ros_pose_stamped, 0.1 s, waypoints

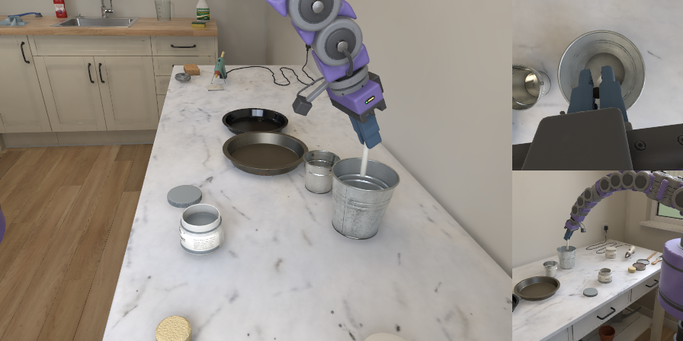R 816 133 207, 48 15 -86, 30 -95 0, 10. Base. Camera 561 -482 487, 7 87 -49, 100 -6 3
pose: {position: {x: 0.8158, y: 0.1329, z: 0.2067}, orientation: {x: -0.954, y: -0.148, z: -0.257, w: 0.038}}
gripper: {position: 0.0099}
base: {forward: 0.0000, left: 0.0000, turn_left: 0.000}

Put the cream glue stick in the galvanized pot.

pose: {position: {x: 0.8208, y: 0.1337, z: 0.1254}, orientation: {x: -0.952, y: -0.148, z: -0.266, w: 0.039}}
gripper: {position: 0.0000}
base: {forward: 0.0000, left: -0.0001, turn_left: 0.000}
